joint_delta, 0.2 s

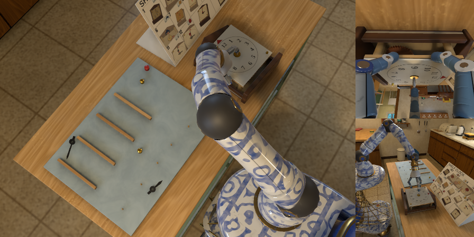R joints -9 43 -48 107 11 31 -1, 452 -310 89, -4 -44 -90, 82 -52 22, 87, tips 0 -41 146, 36 21 146, -63 36 147. Torso joints 515. Base. Camera 210 279 1213, 22 -28 -93, -82 -57 -3

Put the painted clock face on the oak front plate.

R502492502500500507496499t500500500i500499500m500500500
